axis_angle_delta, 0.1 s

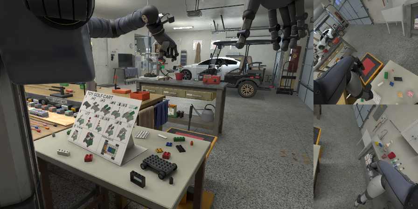R 443 -315 487, 0 0 -100, 100 0 0, 96, tips 15 -12 123, 21 106 124, 4 106 125, -13 107 122, -28 104 102. L 490 195 434, 0 -1 -100, -94 -34 0, 29, tips 16 -14 110, 17 -72 108, 6 -43 75, -10 -40 66, -21 -39 60. Base. Camera 83 -595 458, 39 89 -25, 92 -40 1

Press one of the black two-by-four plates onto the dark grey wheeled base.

right position: 0.0 -0.1 0.0
left position: -0.6 4.5 -4.9; rotation: 0.00 0.00 1.00 6.5; gripper: 2.1; thumb: 0.0 -0.6 -0.3; index: 0.0 0.3 -0.1; middle: 0.0 0.0 -0.1; ring: 0.0 0.0 0.1; little: 0.0 0.0 0.0
base: 0.0 0.0 0.0
